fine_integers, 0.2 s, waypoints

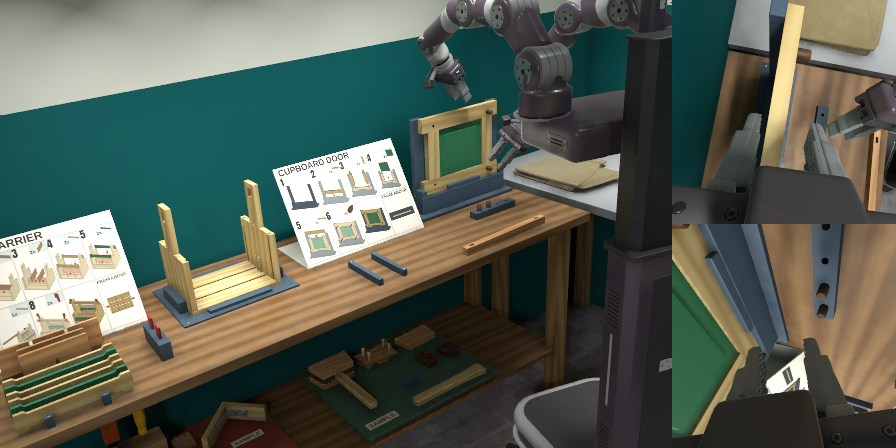R 500 54 167, 28 53 -80, -86 -23 -45, 36. L 620 112 363, 15 -51 -84, -97 -26 -1, 42. Base. Camera -1279 1090 832, 89 -25 -38, -30 -95 -9
49991,5440,16684,-20684,14150,937,3568,62040,11220,36273,21687,-16660,6381,4163,0,0,0

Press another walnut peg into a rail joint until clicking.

49651,7292,12676,-18554,16438,3018,3568,62097,11211,36244,21763,-16510,6492,4163,-13,21,0
